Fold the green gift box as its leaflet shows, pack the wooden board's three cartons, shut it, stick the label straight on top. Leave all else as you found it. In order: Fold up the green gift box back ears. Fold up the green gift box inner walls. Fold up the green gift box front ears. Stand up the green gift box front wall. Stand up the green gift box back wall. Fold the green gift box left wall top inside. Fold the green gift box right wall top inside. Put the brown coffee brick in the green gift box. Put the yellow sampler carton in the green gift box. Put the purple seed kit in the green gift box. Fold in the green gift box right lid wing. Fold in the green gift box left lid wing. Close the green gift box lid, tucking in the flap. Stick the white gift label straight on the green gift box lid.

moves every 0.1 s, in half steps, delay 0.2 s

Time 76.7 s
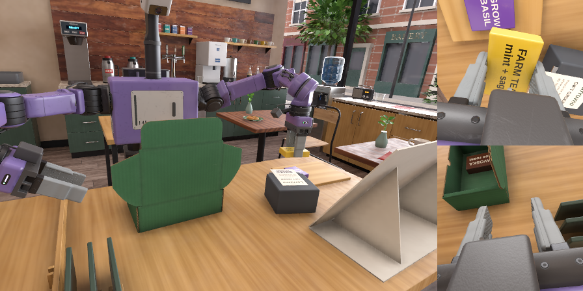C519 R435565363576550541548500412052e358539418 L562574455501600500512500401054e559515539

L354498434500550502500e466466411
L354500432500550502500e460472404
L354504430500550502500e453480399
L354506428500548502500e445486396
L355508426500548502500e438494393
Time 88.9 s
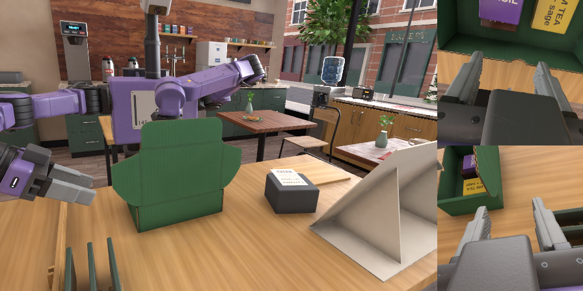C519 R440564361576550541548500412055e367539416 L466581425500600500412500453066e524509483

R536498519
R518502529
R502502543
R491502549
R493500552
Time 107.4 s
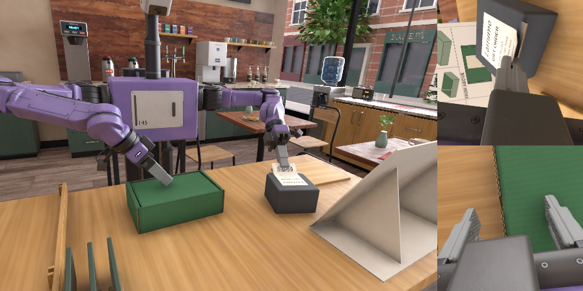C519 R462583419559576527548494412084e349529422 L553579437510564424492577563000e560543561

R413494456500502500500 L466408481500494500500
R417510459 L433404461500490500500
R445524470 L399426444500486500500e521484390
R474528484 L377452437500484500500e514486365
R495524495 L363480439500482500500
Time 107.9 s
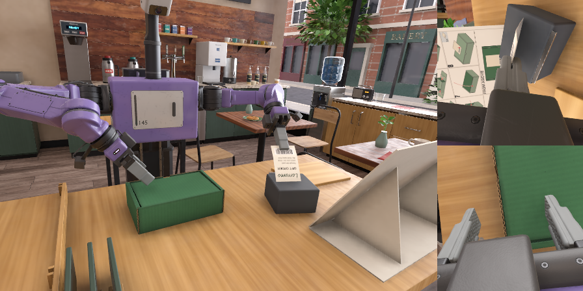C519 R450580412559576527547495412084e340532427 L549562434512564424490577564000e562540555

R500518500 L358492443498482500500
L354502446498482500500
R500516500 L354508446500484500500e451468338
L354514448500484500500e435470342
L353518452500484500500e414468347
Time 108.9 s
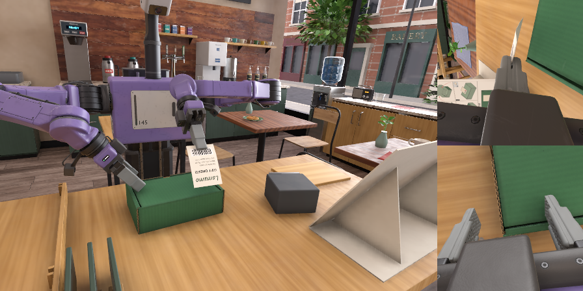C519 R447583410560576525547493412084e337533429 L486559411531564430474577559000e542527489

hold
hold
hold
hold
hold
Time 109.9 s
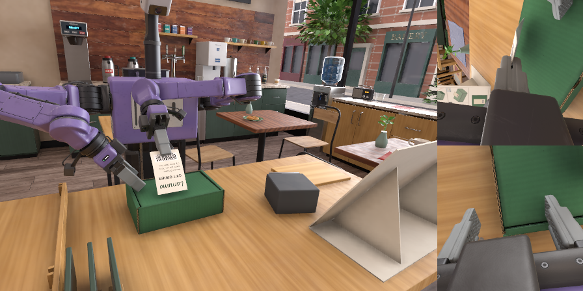C519 R447583410560576525547492412084e337533429 L466563407536564432470577557000e524523477

hold
L498514502
L495526507
L492538513
L492542517e499512496
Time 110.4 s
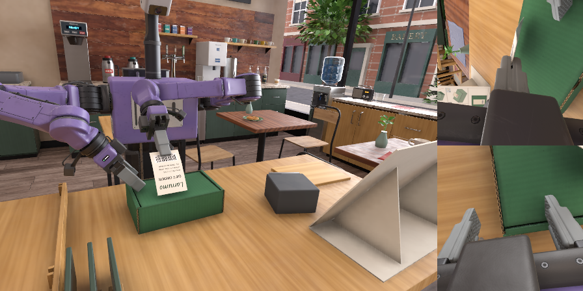C519 R447583410560576525547492412084e337533429 L466564407536564432470577557000e524523477

L489548519e497516494
L489550519e497516494
L490548515e495516493
L492544513e495516493
L495538507e493518493
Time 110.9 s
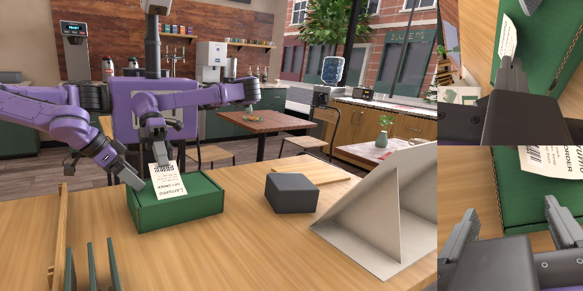C519 R447583410560576525547493412084e337533429 L464573412536564432470577557000e523526475

L497530506
L498520502
L500510500500500500512
hold
hold
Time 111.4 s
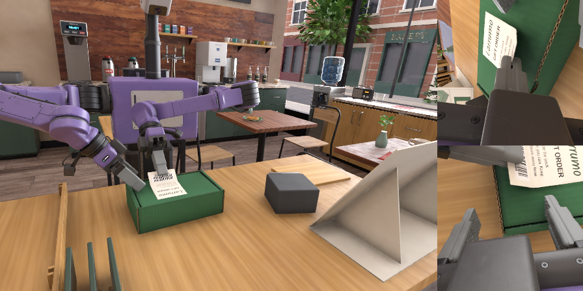C519 R447583410560576525547493412084e337533429 L463580414536564432470577557000e522529474

hold
L500502498
L495500507
L487498520
L479494536
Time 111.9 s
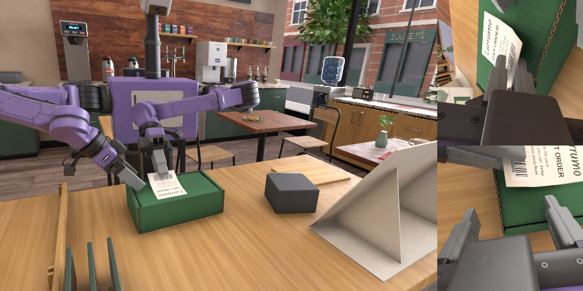C519 R447583410560576525547492412084e337533429 L463580414536564432470577557012e522529474

L476492541e486480498
L484494530
hold
hold
hold
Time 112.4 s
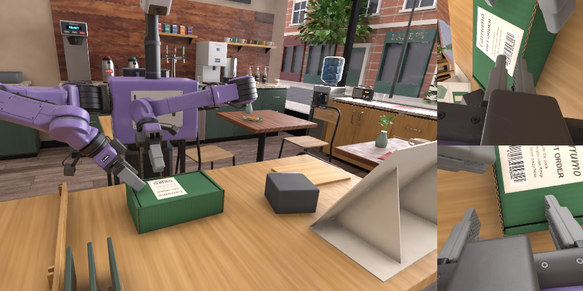C519 R447583410560576525547492412084e337533429 L459579421536564432470577557012e520525474

L523498449509500505500
L546496401519500511488e533542507
L569498364524500513500e534558505
L571506364522500513500e520556501
L562514387515500508500e504540497
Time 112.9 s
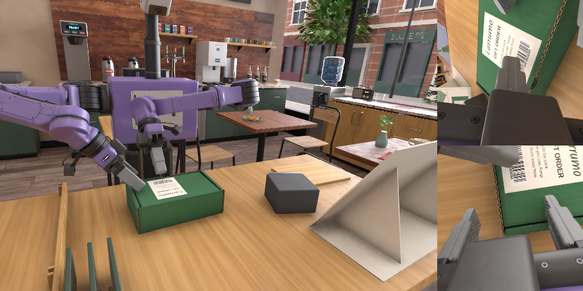C519 R447583410560576525547492412084e337533429 L463578411534570437467572562000e522528475

L545522417e499534496
L526526453e500524498
L510526483
L492518515
L479512539
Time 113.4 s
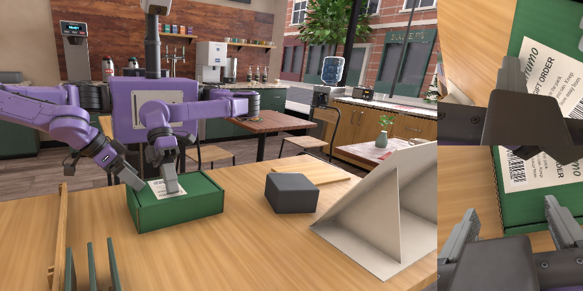C519 R447583410560576525547493412084e337533429 L474581392531577443464564568000e524537474

L466510558e507490505
L463510566e502490502
L463510568e502490502
L463510568e496488499
L463510566e496486499
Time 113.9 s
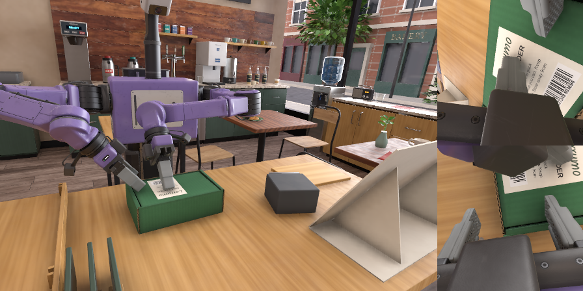C519 R446583410560576525547493412084e337533429 L469583402531575442464566567000e525536474

L465510562
L476510543504500503500
hold
hold
hold
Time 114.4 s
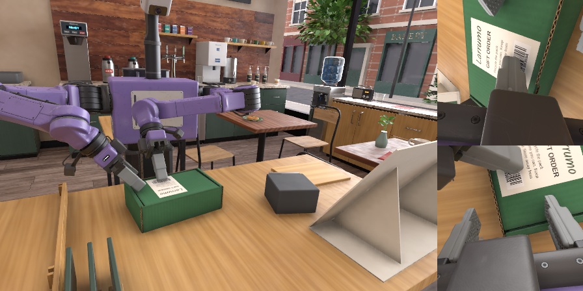C519 R447583410560576526547493412084e337533429 L462583414531575442465566567000e524533474

R500492498 L495480505
R498468498 L497450508506500503500e503472506
R491438493 L517414510513500506500e520460519
R481418491502500502510 L542398516523500511540e540460532
R464420483 L575404524530500516540e564466549
R449432473500500500500 L601422528534500519540e575478559
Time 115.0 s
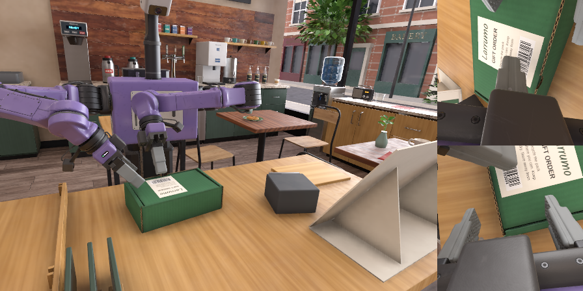C519 R446579409559576527547495412084e337532429 L462576415529578445464563569000e525528476

R434450463 L617446530534500519540e582492568
R431462460 L617462530532500516540e574504564
R449478473 L584478523523500511525e548504545
R474490486
hold
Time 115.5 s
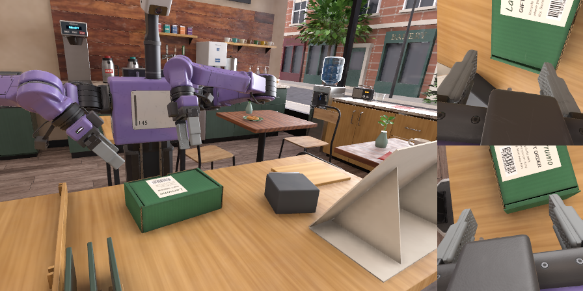C519 R434564403559576526546495412094e332530434 L483559421518592465457540581080e540524488

hold
hold
hold
R502500502
L502500502
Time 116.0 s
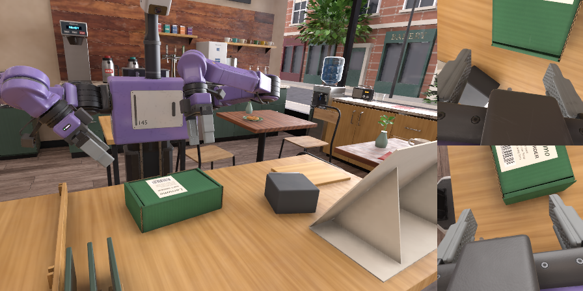C519 R431563401559576527547495412094e330530435 L488558422516594470456534583094e543524491

L501500504
hold
hold
hold
hold
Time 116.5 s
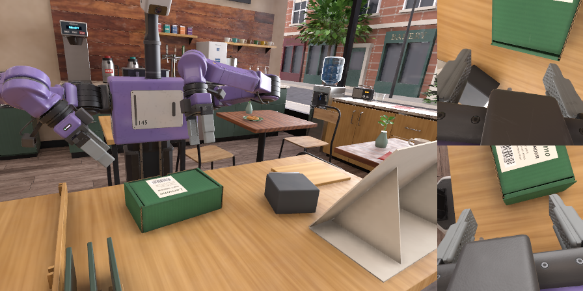C519 R431563402559576527547495412094e330530435 L489558423516594470456534583094e544524492

hold
hold
hold
hold
hold
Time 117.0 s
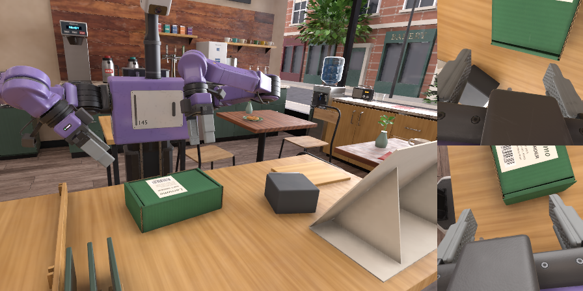C519 R431563402559576527547495412094e330530435 L489558423516594470456534583094e544524492

hold
hold
hold
hold
hold
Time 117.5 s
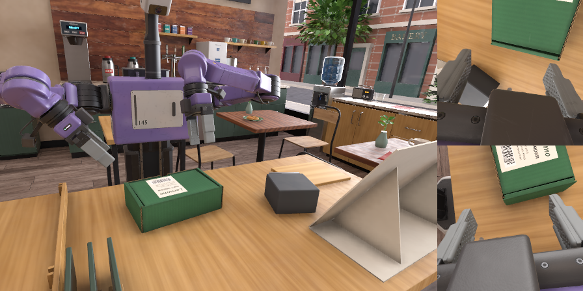C519 R431563402559576527547495412094e330530435 L489558423516594470456534583094e544524492

done
